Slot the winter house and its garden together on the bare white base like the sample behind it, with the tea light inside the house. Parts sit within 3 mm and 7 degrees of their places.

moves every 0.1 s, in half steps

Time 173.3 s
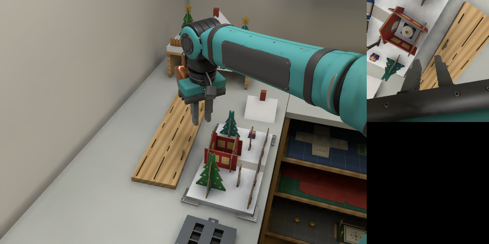C537 R506636433500600500407500462026

R469514495500548500500
R470514495499550502500
R470516495499550502500
R472518496500550502500
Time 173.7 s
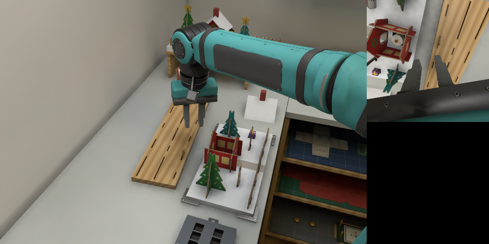C537 R501639433500600500401500489026

R474520496500548500500
R476524496500548500500
R478526496500548500500
R478536495500542500500
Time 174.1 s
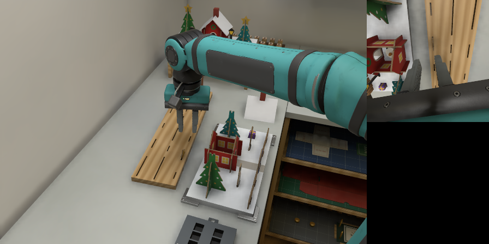C537 R497643432500600500401500516026

R477554495500530500500
R479566496500518500500
R487568497
R494552500
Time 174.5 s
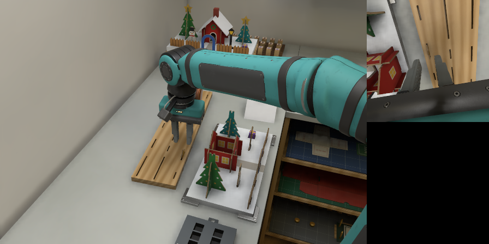C537 R494653432500600500404500527026

R499530498
hold
hold
hold
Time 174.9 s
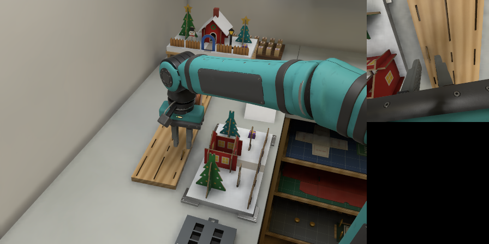C537 R494656432500600500404500527026

R500512500
R500526500
R502536499
R501534498
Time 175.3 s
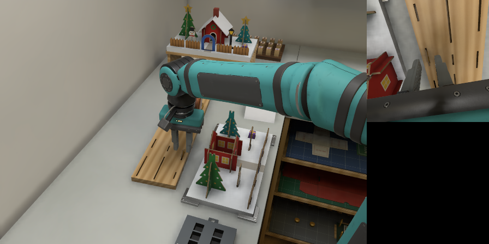C537 R494660432500600500404500527026

hold
hold
R501502498
hold
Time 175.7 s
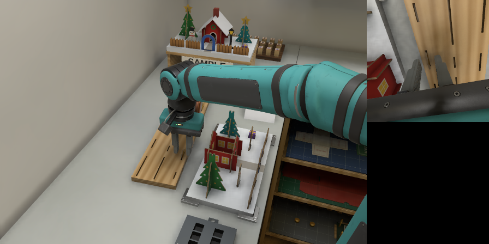C537 R494662432500600500404500527026

hold
hold
R502498499502500499474
hold
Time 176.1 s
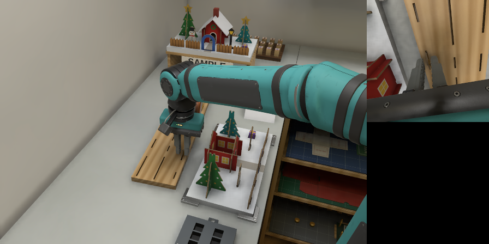C537 R494662432500600500404500527004

hold
hold
R499486498
R499466498
R503436495
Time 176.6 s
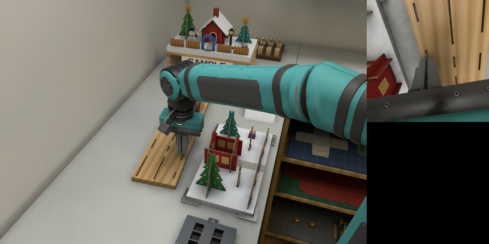C537 R494661432501600500404500527003

R507406488
R516386475
R527378455498504501500
R540382435498506501500
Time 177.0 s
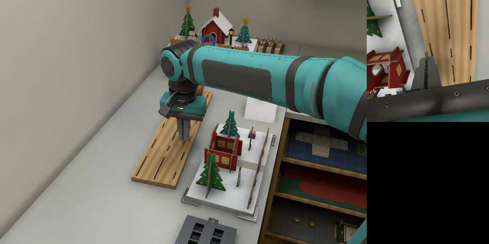C537 R496645429500600501404500527003

R549392416498508501500
R555404404500508500500
R559414398500510500500
R559430401500508500500
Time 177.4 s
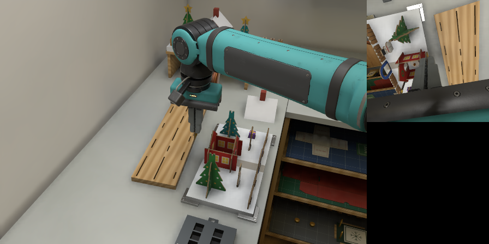C537 R504629415500600501405500532003

R556454408
R543484428500504500500
R528512454
R515526476
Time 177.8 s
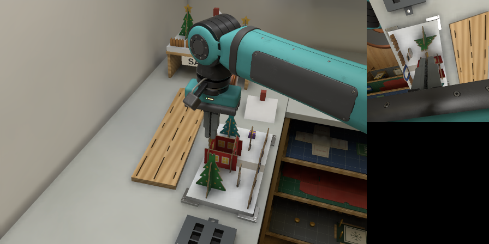C537 R511624402500600501406500534003

hold
R501510497
hold
hold
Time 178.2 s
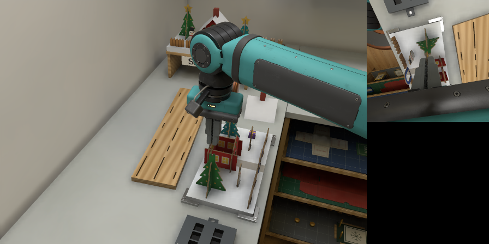C537 R512627401500600501406500535003

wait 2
R501506497
R501514497
R503522497
R502524499
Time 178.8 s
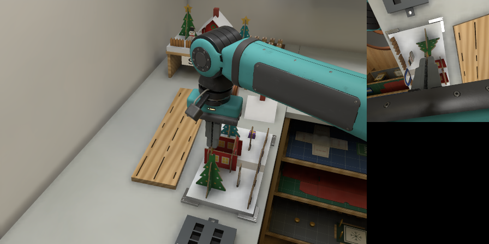C537 R512629401500600501406500535003

R502524499
R502526499
R502526499
R501522497
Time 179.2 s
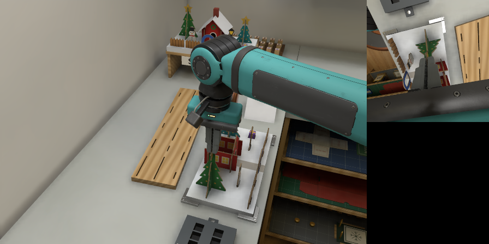C537 R512634401500600500406500535003

R501514497
hold
R500502500
hold
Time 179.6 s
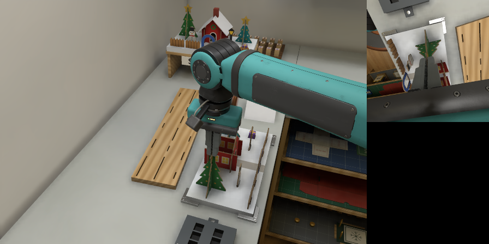C537 R512635401500600501406500535003

hold
hold
R501498497500500500523
hold
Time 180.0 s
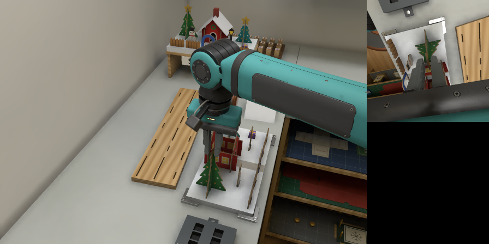C537 R512635401500600500406500535023

hold
hold
R502496499
R500478500
R501458504
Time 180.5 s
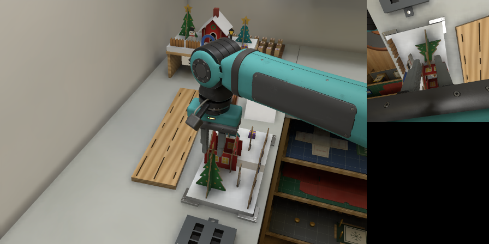C537 R512634401500600500406500535026

R499440522
R501436544
R499456579500498500500
R500482609
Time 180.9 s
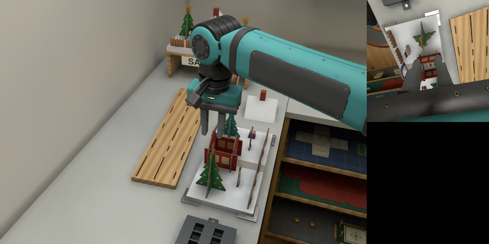C537 R512625409500600500406500534026

R498510628500496500500
R498526635
R500536636500496500500
R501538635
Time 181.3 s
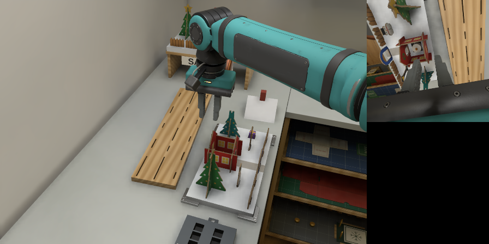C537 R511629430500600500405500532026

R500540635502496499500
R499540635502496499500
R499538635502496499500
R498538635502496499500
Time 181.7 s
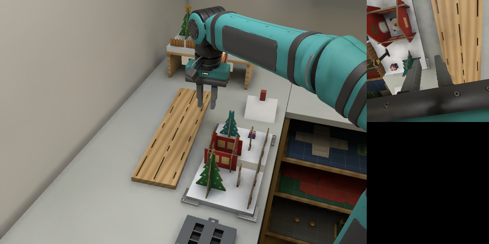C537 R511635452500600500405500530026

R499538635502496499500
R498540635502496499500
R499542632502496499500
R498544630500496500500
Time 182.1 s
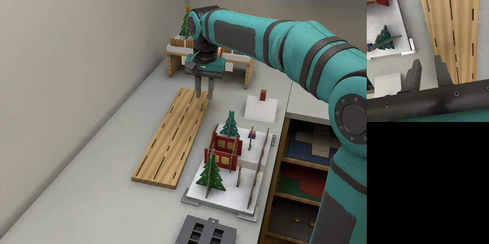C537 R511642474500600500404500528026

R499554621500496500500
R500564606
R500566575
R499558542
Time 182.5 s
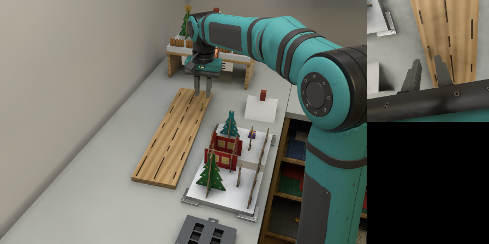C537 R511652491500600499404500527026

R500536515
hold
hold
hold
R499498498
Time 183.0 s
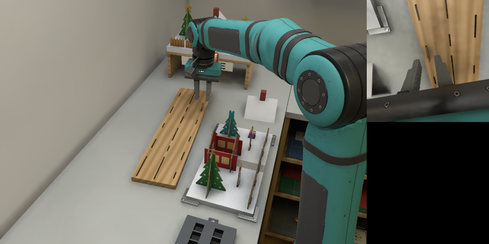C537 R511656492500600500404500527026

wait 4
R499498496
hold
hold
R499512498
R501524498
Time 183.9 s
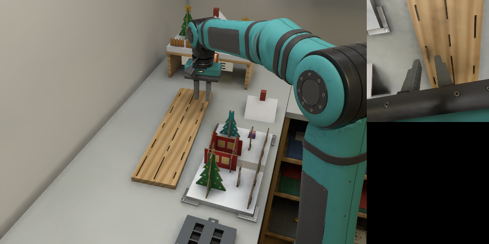C537 R510656492500600500404500527026

R501534498
R501532498
R499520498
R499510498
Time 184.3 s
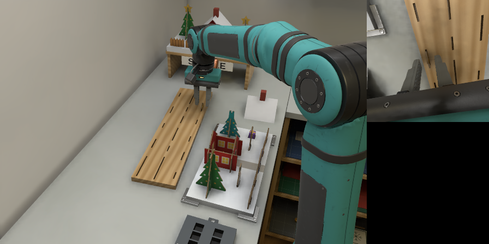C537 R511662492500600500404500527026

hold
hold
hold
R499498498502500499475
hold
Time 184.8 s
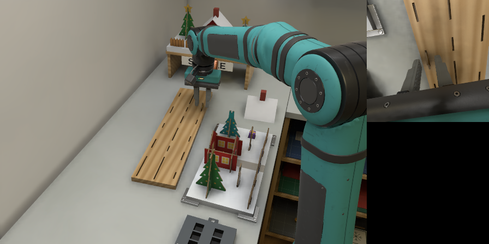C537 R510662492500600500404500527017

hold
hold
R501486496
R501466496
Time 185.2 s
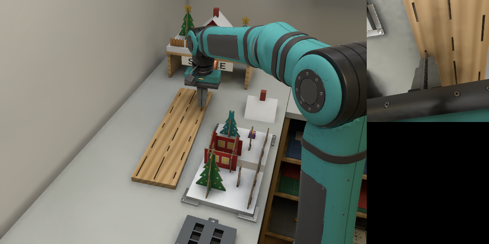C537 R510662492500600500404500527003

R505440488
R513416472
R527402447500502500500
R539400423500506500500
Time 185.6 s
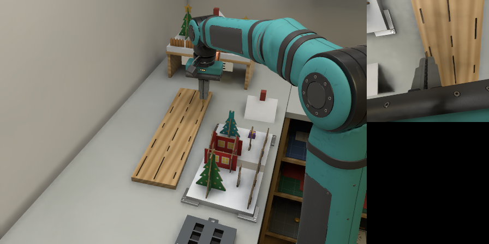C537 R511653490500600500404500527003

R548406405500508500500
R554416397498508501500
R555422391498508501500
R557428390498508501500
